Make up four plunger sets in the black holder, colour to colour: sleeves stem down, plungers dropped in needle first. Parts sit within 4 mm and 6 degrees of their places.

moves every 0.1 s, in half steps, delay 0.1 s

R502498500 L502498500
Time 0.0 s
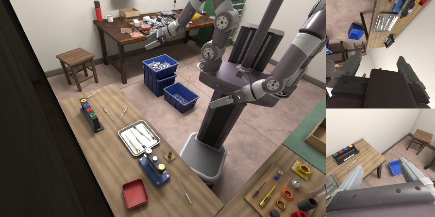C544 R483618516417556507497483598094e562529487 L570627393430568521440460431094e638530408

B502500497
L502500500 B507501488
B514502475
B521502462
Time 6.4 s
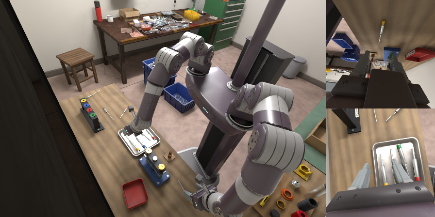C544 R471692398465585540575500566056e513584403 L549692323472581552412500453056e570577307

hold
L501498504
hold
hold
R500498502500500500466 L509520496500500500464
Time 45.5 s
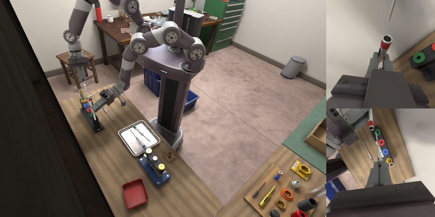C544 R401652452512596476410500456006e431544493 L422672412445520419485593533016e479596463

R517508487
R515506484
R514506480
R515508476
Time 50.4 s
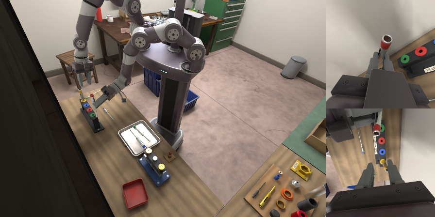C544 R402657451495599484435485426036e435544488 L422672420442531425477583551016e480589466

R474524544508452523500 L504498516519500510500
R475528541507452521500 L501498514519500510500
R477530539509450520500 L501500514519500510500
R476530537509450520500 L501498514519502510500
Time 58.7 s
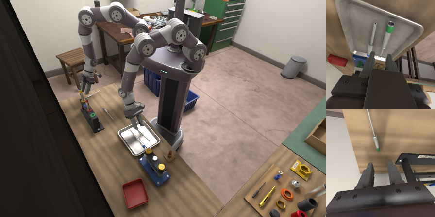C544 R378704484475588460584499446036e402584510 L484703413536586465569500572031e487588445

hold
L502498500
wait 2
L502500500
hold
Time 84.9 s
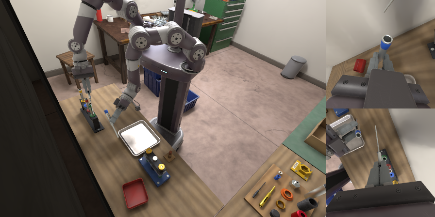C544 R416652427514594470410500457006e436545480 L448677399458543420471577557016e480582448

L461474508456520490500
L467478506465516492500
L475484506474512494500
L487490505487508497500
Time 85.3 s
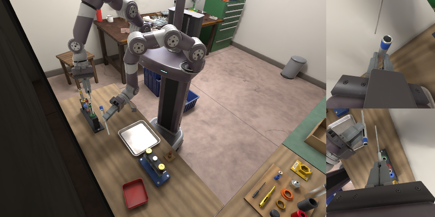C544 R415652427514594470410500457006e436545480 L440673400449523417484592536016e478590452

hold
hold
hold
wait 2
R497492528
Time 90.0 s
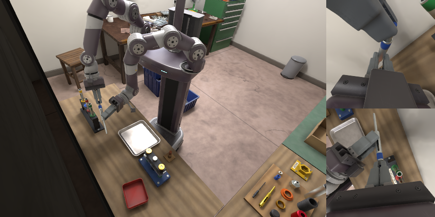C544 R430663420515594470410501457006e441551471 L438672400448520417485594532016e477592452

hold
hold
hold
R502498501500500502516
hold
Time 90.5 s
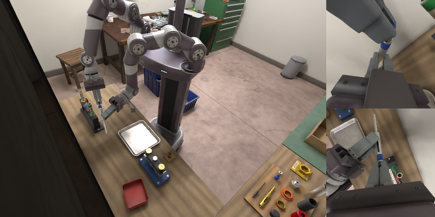C544 R430663419515594470410501457006e441551471 L438672400448520417485594532016e477592452

hold
hold
L502498501
hold
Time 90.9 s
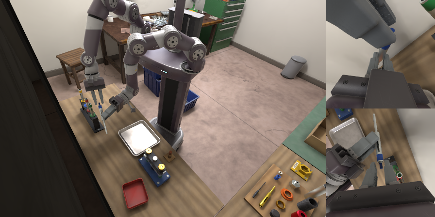C544 R430663419515594471410500457022e441551471 L438672400448520417485594532016e477592452

hold
R493478520500502500514 L494496518505500503500
R484460541500504500500 L488492534509500504500
R475450566500510500500 L485490541514500505500
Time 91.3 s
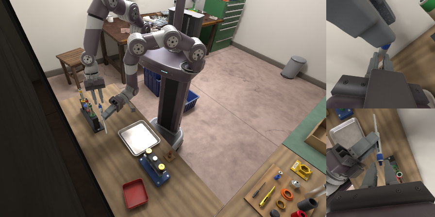C544 R429661421514594470410500457031e441550472 L438672401447521418485593534016e477591453

R469450580500518500500 L487492538516500506500
R465458589500524500500 L490494533518500508500
R464470596502526500500 L493496529520498507500
R463478600502528500500 L493494529520498507500
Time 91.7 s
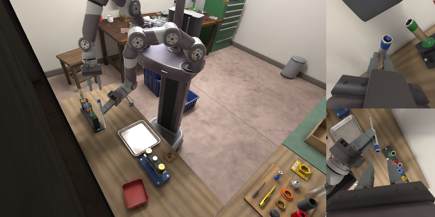C544 R422651436511594468405500468036e441540485 L434671410447528420481588544016e477586459

R462484602502532500500 L493494529518500508500
R462490604502534500500 L493494529518500508500
R464494604502532501500 L495496528518500506500
R464498604502532501500 L494494526518500506500
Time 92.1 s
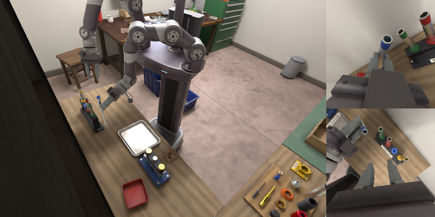C544 R414648457504594466400501490036e440534499 L432670416446536424475579556016e477581462

R465504606502532500500e483490548 L494494526518500508500e505488505
R465508606502530500500 L494494526520500507500e506480509
R464512604504530501500 L492494527520500507500e506478509
R466518601504528501500 L493496529520500507500e504478507
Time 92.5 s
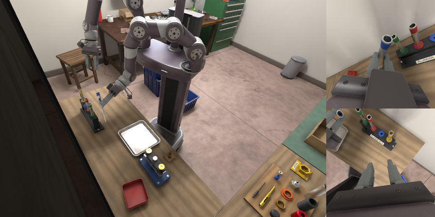C544 R405648479497594466401501513036e437532511 L431670421444544430471569566016e479577465

R470524594502524501500e468516543 L492492533525498510500
R479532573502516500500 L486492543534498512500
R487534549502508500500 L479492555541500515500
R496524526502504501500 L474490560546500517500
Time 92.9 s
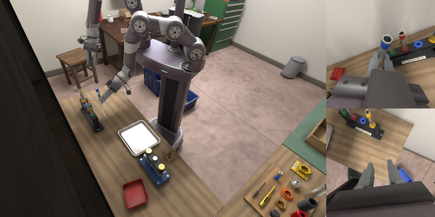C544 R398653498491594467404501529036e432535520 L428669429441553439466553578016e480571466

L468488562548500517500
L459488558548500517500
L453488551543500516500
L454492538534500512500
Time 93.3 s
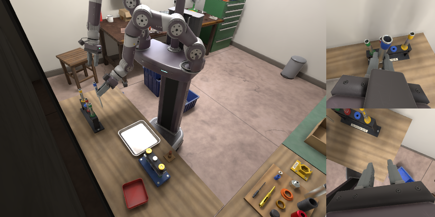C544 R398656501490594468405500531036e430537521 L420667442434562458460519590016e482566468

L463494524523500509500
L480494511512500505500
L495496503
hold
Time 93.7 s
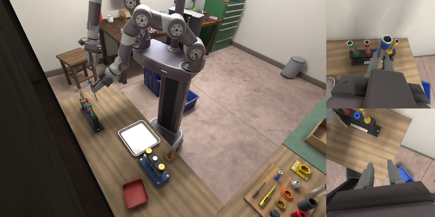C544 R397656501490594468405500531036e430537521 L412666447430565469459500591016e482566468

hold
hold
hold
L477496489498500507500
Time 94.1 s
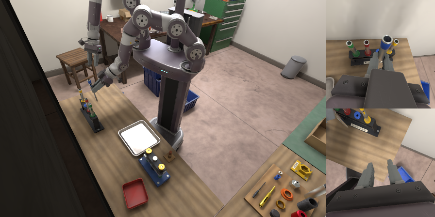C544 R398656501490594468405500531036e430537521 L412666447430565469459499591016e482566468

L451496479493500512500
L444498475493500512500
L451502477494502510500
L467506485496502507500
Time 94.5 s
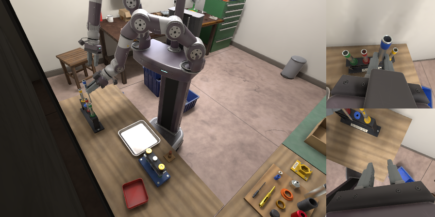C544 R398656501490594468405500531036e430537521 L403667444427559467459500591016e479571466

L486510493
L498512499
R502498501 L502512500
L504514499
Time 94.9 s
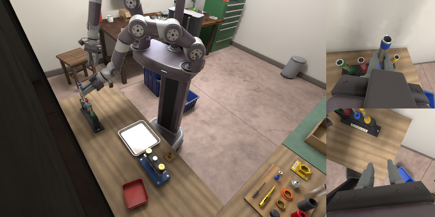C544 R398656501490594468405500531036e430537521 L398669442425557466460501592016e477576465

L502514500
L502508501
hold
hold
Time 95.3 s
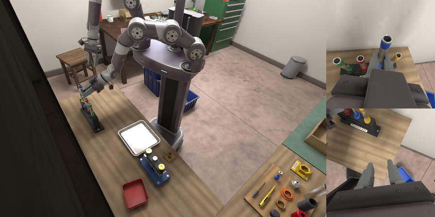C544 R397656501490594468405500531036e429537521 L398672442425557466460501591016e477579465

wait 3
L504496499
hold
L504496501
hold
hold
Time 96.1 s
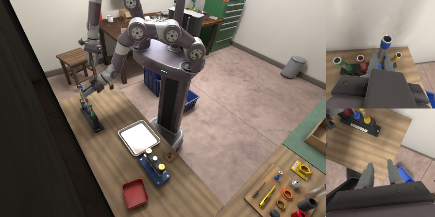C544 R397656501490594468405500531036e429537521 L398672442425556466460501592016e477579465

L502522500
L504550499
L504564499
L504562501
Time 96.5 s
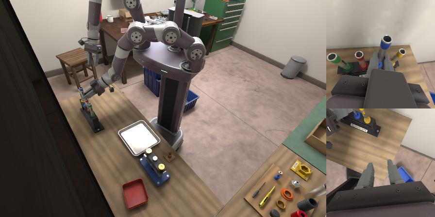C544 R397656501490594468405500531036e430537521 L398679442425556466460501592016e476584465

L504548501
L504532501
L504516499
hold
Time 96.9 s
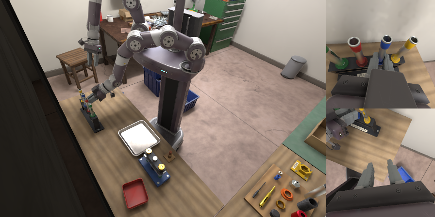C544 R397656501490594468405500531036e430537521 L398689442425556466460501592016e474594465

hold
hold
L504498499500500500512
hold
hold
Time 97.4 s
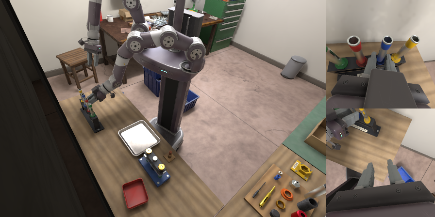C544 R397656501490594468405500531036e429537521 L399689441424557467460501592028e474594464

hold
hold
hold
L526496512
L551490522500500500503
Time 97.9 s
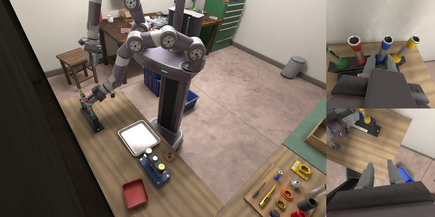C544 R397656501490594468405500531036e429537521 L399689442425556467460501592028e474594464

L569478530501498496500
L579466536504498491500
L579450534508500484500
L569438530511500479500
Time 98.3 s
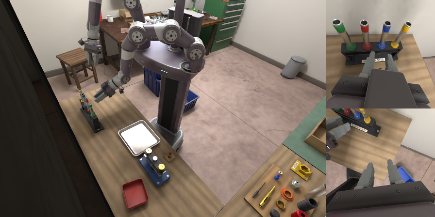C544 R397656501490594468405501531036e429537521 L414684448428561467459501591031e477584468

L560432524511500477500
L551432522509500477500
L544448518508500482500
L537468515505500488500
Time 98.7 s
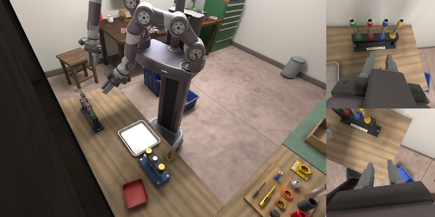C544 R397656501490594468405501531036e429538521 L426670454438574472460500591031e484563470

L523484509
hold
L502498501
hold
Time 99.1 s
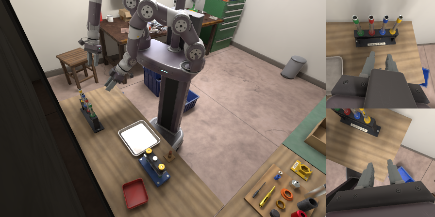C544 R397656501490594468405500531036e429538521 L430667455441576474460500591031e488557471

hold
hold
hold
hold
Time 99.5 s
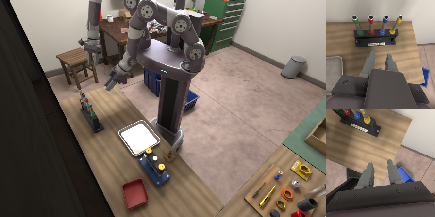C544 R397656501490594468405500531036e429537521 L430667455441576474460500591031e488557471

hold
hold
hold
hold
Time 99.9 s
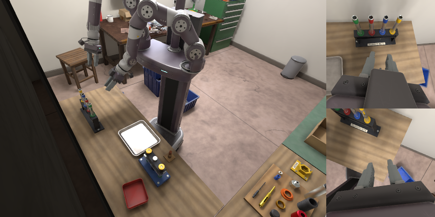C544 R397656501490594468405500531036e429538521 L430667455441576474460500591031e488557471

done
